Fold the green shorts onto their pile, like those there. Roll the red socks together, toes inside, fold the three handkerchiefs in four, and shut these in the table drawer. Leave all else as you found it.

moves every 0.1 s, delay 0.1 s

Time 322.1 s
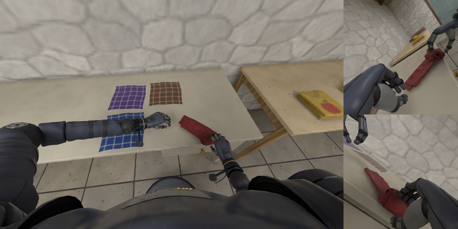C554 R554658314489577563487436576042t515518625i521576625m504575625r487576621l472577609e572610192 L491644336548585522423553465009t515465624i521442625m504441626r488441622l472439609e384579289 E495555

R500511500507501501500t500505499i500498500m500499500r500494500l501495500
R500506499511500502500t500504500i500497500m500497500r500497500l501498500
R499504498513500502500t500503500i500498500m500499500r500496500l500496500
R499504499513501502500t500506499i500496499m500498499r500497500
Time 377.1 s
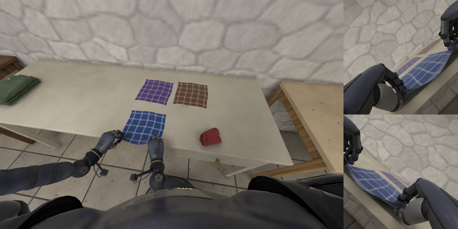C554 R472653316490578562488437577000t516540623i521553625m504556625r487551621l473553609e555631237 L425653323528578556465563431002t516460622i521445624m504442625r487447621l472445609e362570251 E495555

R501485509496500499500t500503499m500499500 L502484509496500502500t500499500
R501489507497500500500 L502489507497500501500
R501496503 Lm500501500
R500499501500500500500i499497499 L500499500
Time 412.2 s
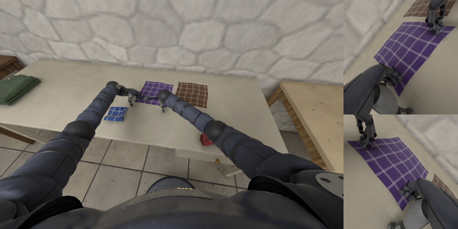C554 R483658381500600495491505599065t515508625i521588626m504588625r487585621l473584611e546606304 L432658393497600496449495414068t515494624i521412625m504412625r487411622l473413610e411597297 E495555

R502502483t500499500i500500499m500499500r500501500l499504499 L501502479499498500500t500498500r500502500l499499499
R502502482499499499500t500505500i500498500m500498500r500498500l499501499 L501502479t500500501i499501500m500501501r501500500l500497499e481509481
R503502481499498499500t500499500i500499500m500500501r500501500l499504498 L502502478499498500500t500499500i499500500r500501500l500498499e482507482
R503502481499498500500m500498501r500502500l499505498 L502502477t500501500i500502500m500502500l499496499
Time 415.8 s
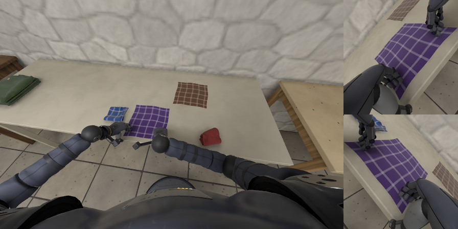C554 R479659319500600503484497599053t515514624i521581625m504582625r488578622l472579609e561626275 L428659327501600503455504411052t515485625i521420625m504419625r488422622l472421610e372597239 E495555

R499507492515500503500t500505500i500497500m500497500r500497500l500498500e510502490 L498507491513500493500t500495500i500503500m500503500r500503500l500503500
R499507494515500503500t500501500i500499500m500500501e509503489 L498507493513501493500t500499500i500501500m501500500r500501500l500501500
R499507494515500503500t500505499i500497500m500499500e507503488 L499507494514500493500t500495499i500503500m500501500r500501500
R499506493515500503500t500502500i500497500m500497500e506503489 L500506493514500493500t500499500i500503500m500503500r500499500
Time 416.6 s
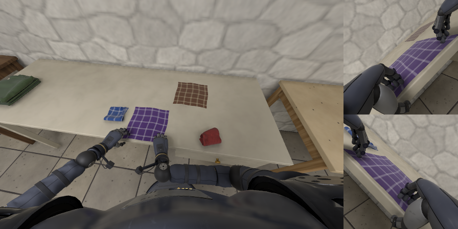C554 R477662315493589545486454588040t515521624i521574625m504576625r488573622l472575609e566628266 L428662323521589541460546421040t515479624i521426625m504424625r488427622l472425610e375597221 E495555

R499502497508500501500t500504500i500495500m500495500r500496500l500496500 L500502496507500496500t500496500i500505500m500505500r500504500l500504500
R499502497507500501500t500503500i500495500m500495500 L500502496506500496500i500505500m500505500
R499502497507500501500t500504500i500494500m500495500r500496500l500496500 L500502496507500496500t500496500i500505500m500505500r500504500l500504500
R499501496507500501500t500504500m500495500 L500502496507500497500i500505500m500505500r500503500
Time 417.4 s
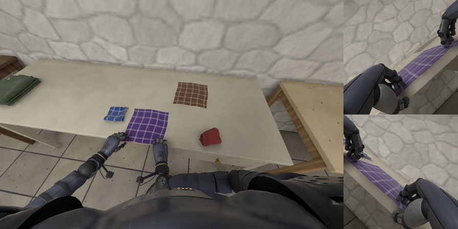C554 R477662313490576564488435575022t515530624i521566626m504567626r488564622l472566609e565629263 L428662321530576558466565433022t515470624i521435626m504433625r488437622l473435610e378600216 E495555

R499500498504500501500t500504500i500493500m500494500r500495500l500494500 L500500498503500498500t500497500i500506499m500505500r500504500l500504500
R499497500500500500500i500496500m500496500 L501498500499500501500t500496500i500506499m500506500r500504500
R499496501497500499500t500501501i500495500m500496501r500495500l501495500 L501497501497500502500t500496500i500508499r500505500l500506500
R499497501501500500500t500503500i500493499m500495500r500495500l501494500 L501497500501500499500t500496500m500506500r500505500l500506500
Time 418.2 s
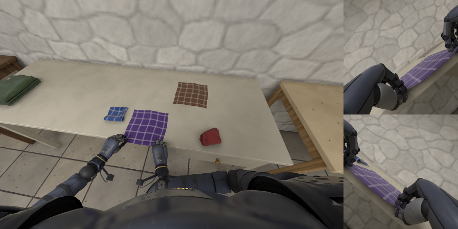C554 R476661313488570571489428569002t515537625i521554626m504555626r488552622l472551610e564629264 L429661320532570564468571438001t515462625i521446626m504446626r488449622l472448610e379601215 E495555

Rt500499500i500495500m500494500r500495500 Lt500495500i500507499m500506500
R500496502497500499500i500494499m500493499 L500496501498500501500t500499499m500507499
R500492503494500499500t500503499i500498499m501497498 L501492502495500502500t500493498m501504498
R501488503494500499500t500509498i500496499m501498498 L501488504494500503500t501489497i499506498m501503498
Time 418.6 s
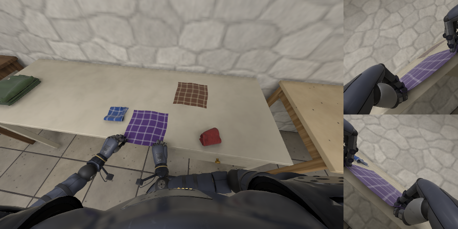C554 R476659313489573568489431572000t515536625i521549625m504549625r487547622l472549609e565629264 L429659320531573561467569435000t515462625i521450625m504452626r488453622l472451609e378599215 E495555

R501486504494500499500t501511497i500496498m501499499 L501486505495500503500
R501485505494500499500t501511497m500498499 L502484505495500503500t500491497i500505498m500501499
R501484507495500499500t501511497i499494498 L501484506495500503500i500506498
R501484508496500499500t501511497m500497499 L501484508496500502500
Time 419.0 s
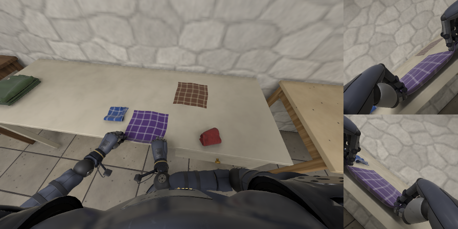C554 R476653315490578561488438577000t516540624i522551626m504550625r488547622l472549609e566628265 L429653323528579555464562430000t515461625i522449626m504450625r488453622l472451609e376596215 E495555

R502485510496500499500t501511496 L502484510496500501500
R502486512495500499500t501512496i499492497m500496499 L502485512496500502500
R502486514495500499500 L502486514496500503500t501491497
R502487515495500499500e499496513 L502487515495500502500i499506498
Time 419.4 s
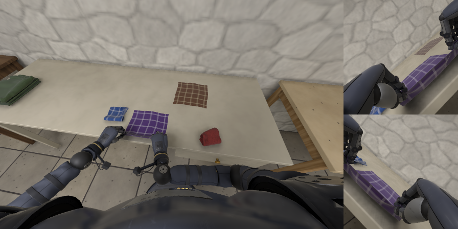C554 R477646320491583555487444582000t516540624i522551626m504549625r488547622l472549609e566627268 L430646327525583550462556426000t515461625i522449626m504451625r488453622l472451609e374595219 E495555

R502488516495500499500 L503488516495500502500t501490497
R502490518495500499500 L503490517495500502500m500502499
R502491518495500500500 L503492518495500503500
R503492518494500499500 L502492518495500503500
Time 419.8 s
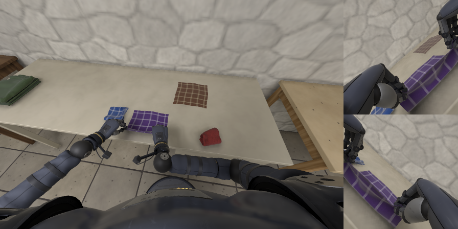C554 R478642327492587549486451586000t516540624i522551626m504548625r488547622l472549609e565626274 L431642335522587544461549422000t515461625i522449626m504451625r488453622l472451609e372595227 E495555

R503493519494500499500 L503493518495500502500t501489497
R502494519494500499500 L503494519495500503500i499507498
R503496519494500499500e498494515 L503495519495500503500
R503497519494500499500e499493515 L503497519495500502500
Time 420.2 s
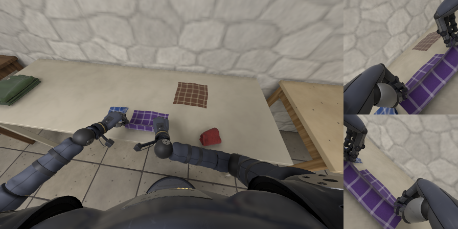C554 R479640335493591540485459590000t516540624i522551626m504548625r488547622l472549609e564624279 L432640342518591537459541419000t515460625i522448626m504450625r488453622l472451609e372596238 E495555

R503498520494500499500e498493513 L503499520494500503500t501489496
R503500520494500499500e497494512 L503500520494500503500i499508497
R503502519494500499500e498495512 L504502519495500503500t501488496m500503499
R503504519494500499500e497495511 L504504519495500503500i499509497
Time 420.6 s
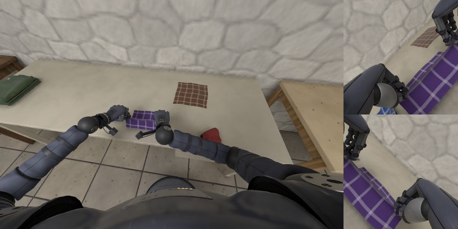C554 R481640343495595532485468593000t516540624i522551626m504548625r488547622l472549609e564621285 L434640351515595529457532416000t515460625i522448626m504451625r488453622l472451609e375598248 E495555

R503505519494500499500e497494510 L503504519494500503500
R502506518494500499500e496494510 L503505518494500503500
R502506518494500499500e496494510 L503507518495500503500t501487496
R503508517494500499500 L502508517495500503500i498509497
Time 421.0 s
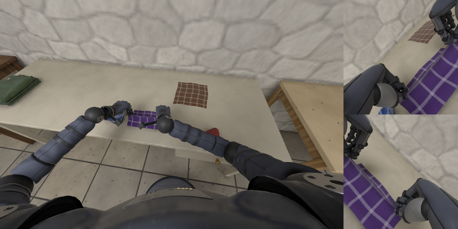C554 R482643351496597523484477596000t516540624i522551626m504548625r488547622l472549609e562618289 L435643358510597520456523413000t515460625i522449626m504451626r488453622l472451609e379600259 E495555

R503510517494500499500 L502509517495500502500m501503498
R502512515494500499500 L503512515495500502500t501486495
R502513514495500499500 L502513514495500503500i499510496
R502515512495500499500 L502514512496500503500
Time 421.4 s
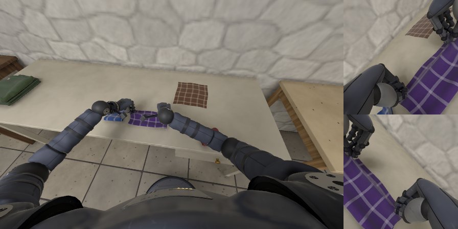C554 R482647357498599515484485598000t516540624i522551626m504548625r488547622l472549609e561617292 L436647364507599513455515412000t515459625i521448626m504450625r488453622l472451609e383602265 E495555

R502516511496500499500 L502515510496499502500
R502516509496500499500 L501517508496500502500
R501516507497501500500 L501516507497500502500
R501510504498501500500 L500510504
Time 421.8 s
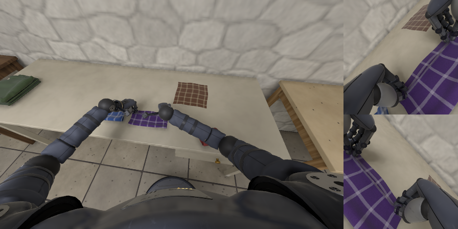C554 R483655362499600508484492598000t516541624i522551626m504548625r488547622l472549609e558616293 L437655369504600507455507411000t515459625i522448626m504450626r488453622l472451609e390603272 E495555

L500503501
hold
hold
hold
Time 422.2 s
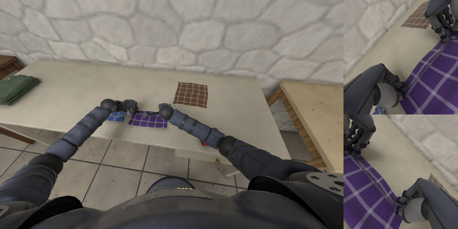C554 R483656362499600507485493599000t516541624i522551626m504548625r488547622l472549609e558616293 L437656369503600507455507411000t515459625i522448626m504450626r488453622l472451609e390604273 E495555

hold
L499500500
hold
L499500500
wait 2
R500502499502500500500 L500501500502500499500
R501503497505499501500 L499503500504500498500
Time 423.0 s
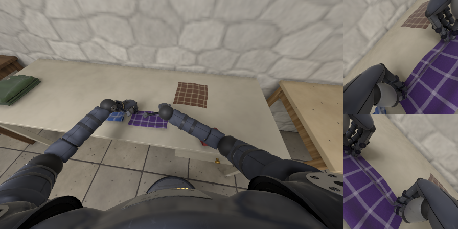C554 R483656362499600507485493599000t516541624i522551626m504548625r488547622l472549609e558616293 L437656369504600507455508411000t515459625i522448626m504450626r488453622l472451609e390604272 E495555

R501504497506500501500 L499504499505500498500
R502505497507500501500 L500504500506500497500
R502505497507500501500 L499504500507500497500
R501504498506500501500 L499504500505500498500
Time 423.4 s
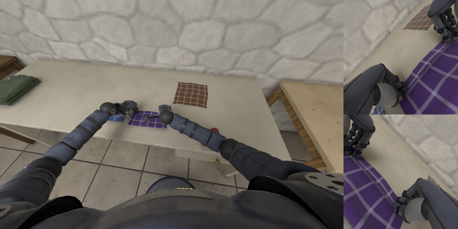C554 R484658361497599517484483597000t516541624i522551626m504548625r488547622l472549609e560619290 L437658369508599515455517412000t515459625i522448626m504450625r488453622l472451609e389606269 E495555

Rt500508497i499494498m501500499r500503500l500502500 L499502501503500499500t501491497i499507498m500501499r500498500l500498501
R501501502501500500500t500502499i499500499m500504499r500506500l500505500 L500501502502500499500t500497498i499502498m500498499r500495500l500495501
R500500503502500500500t499494500i499510501m500510500r500511500l500511500e502498503 L501501502502500499500t500506500i499491501m500491500r500492499l500489500
R500500503503500501500t499497500i499504499m500506500r500507500l500507500 L501500502502500499500t500502500i499498499m500496500r500494500l500495500
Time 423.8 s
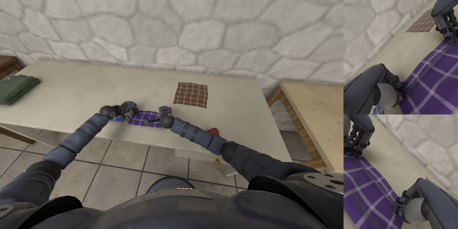C554 R484658361497598521485478596000t515540624i521552626m504551625r488551622l472553609e561619289 L437658370510597520456522413000t515459624i522447626m504448625r488449622l472447610e389606268 E495555

R500500502503500501500t500491500i500510499m500509501r500508500l500507500 L501499502503500498500t500510500i499491499m500491500r500490500l500494500
R500499501504500501500t500495500i500504498m500502500r500503500l500503500 L501499502503500498500t500507500i500498499m500497500r500495500l500496500
R500499502504500500500t500489500i500508499m500507500r500507500l500507500 L501499502503500498500t500510500i500493500m500493500r500492500l500491500
R499499502504500500500i500504500m500504500 L501500501504500498500i500497500m500496500r500496500l500494500
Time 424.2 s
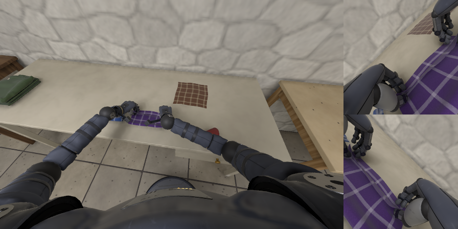C554 R484658362496596527485473595011t515534624i521560625m504560625r488560622l472561609e562619288 L437658371512596524457527414012t515467624i521440625m504440625r488440621l472439609e389607267 E495555

R499499502504500501500t500489500i500506500m500506500r500507500l500507500 L501499501504500498500t500510499i500494500m500494500r500494500l500493500
R500499502504500501500t500490500i500505500m500505500r500505500l500506500 L501499502504500499500t500509500
R501498504504500501500t500490501i500505501m500505500r500505500l500505500 L501498505504500498500t500510500i500495500m500495500r500495500l500495500
R501497507504500501500t500492501i500504501m500504500r500504500l500504500 L502497507503500498500t500508500i500496500m500496500r500496500l500496500
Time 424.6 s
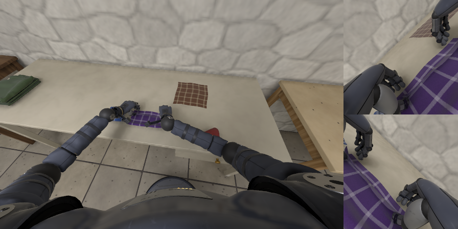C554 R483657364495594532485467593029t515523623i521567625m504567625r488568622l472570609e562619288 L438657372515594530457533416028t515476624i521434625m504434625r488433621l472431609e389607266 E495555

R501498510503500500500t499494501 L502498510503500499500r500497500
R501499512502500500500t499495500i500503500m500503500r500503500l500503500 L503499511t499505500i500497500m500497500r500496500l500497500
R501498511500500500500t499498500 L502498511500500500500t499500501
R501497510498500500500t499498500i500503500m500503500r500503500l500503500 L502496509498500501500t499500501i500497500m500497500r500497500l500497500
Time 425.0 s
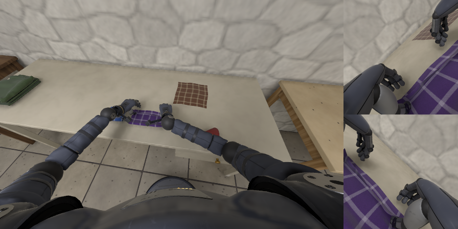C554 R484656368494593536485464592040t515516624i521571626m504571625r487572622l472574609e562619289 L439656376516593533458536417039t515483624i521429625m504429625r488428621l472427609e391607269 E495555

R500493507497500500500t499501500 L502492507497500501500t500498500
R500489504t500502500i500503500m500502500r500502500l500502500 L502489504497500501500t500499500i500497500m500497500r500498500l500497500
R500487502498500500500t500503500 L501488502498500501500t500499500
R500489502498500499500 L501489501499500501500
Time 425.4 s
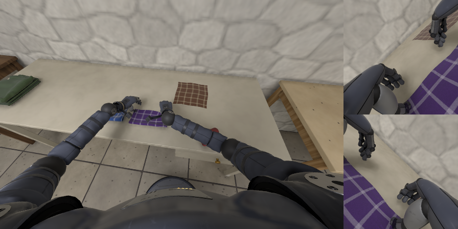C554 R484653370495594532485467593042t515517624i521574626m504574625r487574622l472576609e561617292 L439653379515595529457532416041t515482624i521426625m504426625r488426622l472423609e392606272 E495555

R499494501t500502500
L500498501
hold
hold
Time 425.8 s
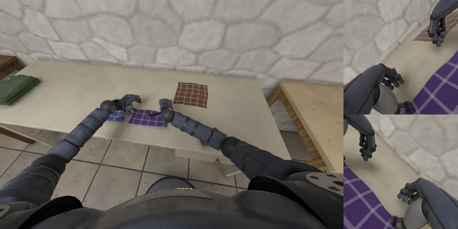C554 R484650371495595531485469594041t515519624i521575626m504574625r487575622l472576609e561616293 L439650379514595528457532415042t515481624i521425625m504425625r488425622l472423609e391605272 E495555

hold
hold
L501500500
hold
L501500499
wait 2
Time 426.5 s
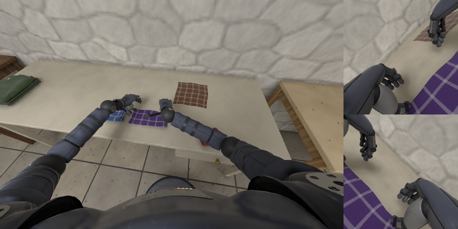C554 R484650371495595531485469594040t515519624i521575626m504574625r487575622l472576609e561616293 L440650379514595528457532415042t515481624i521425625m504425625r488425622l472423609e392605272 E495555

hold
R511493500499500500500t500499500i500501500m500502500r500501500l500502500 L500497498498505501500t500502500i500498500m500498500r500497500l500498500
R522487500498500500500t500498500i500502500m500503500r500502500l500503500e522494503 L500494496497510502500t500504500i500496500m500496500r500495500l500496500
R528486500498500500500r500502500 L501493495497511502500t500504500i500496500m500496500l501496500
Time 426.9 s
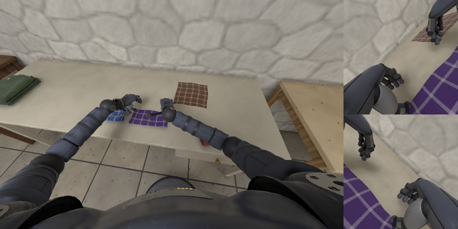C554 R489648371495595530485470594042t515518624i521576626m504576625r487576622l472578609e565615293 L440649378515596525451529418045t515483624i521423625m504423625r488422622l472421610e390603274 E495555

R528489500497500500500t500497500i500502500m500502500r500503500l500502500 L502494494497512502500t500503500i500497500m500497500r500497500l501497500
R528494501497500499500 L502494495498512503500t500504500i500496500m500496500r500497500l500496500
R528497502497500499500t500497500i500502500m500502500r500502500l500502500 L502495495498511503500r500497500
R529498502497501500500 L503496494497511502500t500505500i500496500m500496500r500496500l500496500
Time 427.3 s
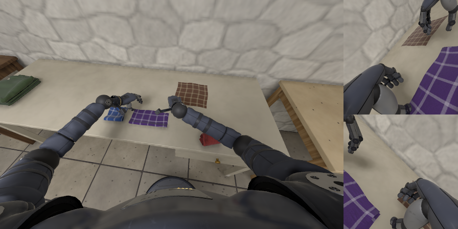C554 R501645371496597526485474595048t515516624i521578626m504578625r487579622l472580610e575613292 L441647376515597519436524427054t515488624i521419625m504419625r487418621l472416610e388599277 E495555

R530498502497501500500t500498500i500502500m500502500r500502500l501502500 L503496494497512502500i500497500m500497500
R530499502498501499500e523491498 L504496495497512502500t500505500i500495500m500495500r500495500
R529499503498501499500t500498500i500502500m500502500r500502500l500502500 L504497495497511502500m500497500l500498500
R529499504497501500500 L504498495497511502500t501504500i500495500m500495500r500495500l500495499
